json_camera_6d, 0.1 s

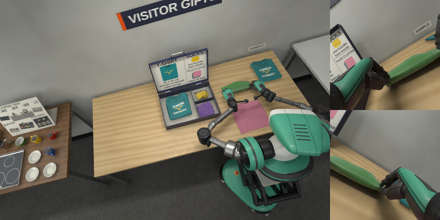R 729 -200 1595, -9 -3 100, -25 -97 -5, 0, tips 16 40 125, 25 55 127, 5 55 126, -13 47 122, -27 49 109. L 533 -146 1597, 15 -10 98, 26 96 6, 0, tips 15 -41 124, 21 -52 126, 4 -51 126, -13 -47 122, -27 -49 110. Base. Camera 2270, -16 -46 -87
{"right": {"position": [0.729, -0.200, 1.595], "rotation": [-0.964, 0.254, -0.075, -0.251, -0.967, -0.051], "gripper": 0.000, "thumb": [0.016, 0.040, 0.125], "index": [0.025, 0.055, 0.127], "middle": [0.005, 0.055, 0.126], "ring": [-0.013, 0.047, 0.122], "little": [-0.027, 0.049, 0.109]}, "left": {"position": [0.533, -0.146, 1.597], "rotation": [0.954, -0.248, -0.171, 0.261, 0.964, 0.058], "gripper": 0.000, "thumb": [0.015, -0.041, 0.124], "index": [0.021, -0.052, 0.126], "middle": [0.004, -0.051, 0.126], "ring": [-0.013, -0.047, 0.122], "little": [-0.027, -0.049, 0.110]}, "base": [0.000, 0.000, 0.000]}

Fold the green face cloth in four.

{"right": {"position": [0.734, -0.185, 1.598], "rotation": [-0.962, 0.260, -0.076, -0.252, -0.962, -0.109], "gripper": 0.000, "thumb": [0.019, 0.074, 0.109], "index": [0.019, 0.035, 0.117], "middle": [0.005, 0.044, 0.121], "ring": [-0.013, 0.047, 0.122], "little": [-0.027, 0.049, 0.109]}, "left": {"position": [0.538, -0.131, 1.600], "rotation": [0.956, -0.240, -0.170, 0.261, 0.958, 0.116], "gripper": 0.000, "thumb": [0.020, -0.073, 0.109], "index": [0.019, -0.032, 0.118], "middle": [0.005, -0.042, 0.121], "ring": [-0.013, -0.047, 0.122], "little": [-0.027, -0.049, 0.110]}, "base": [0.000, 0.000, 0.000]}
